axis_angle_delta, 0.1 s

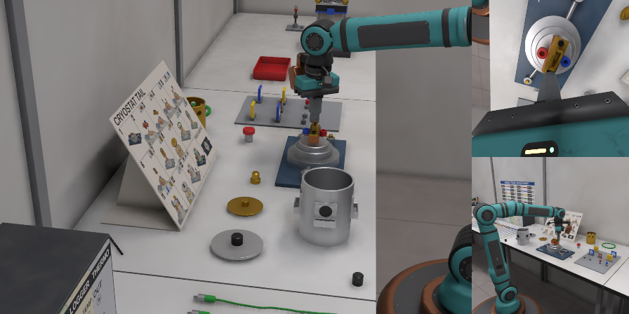R 445 -277 115, 1 0 -100, 97 24 1, 0. Camera 953 1374 827, -16 -89 -44, -99 17 1

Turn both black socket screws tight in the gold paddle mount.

position: -0.4 0.0 -2.1; rotation: 0.01 0.02 -1.00 24.0
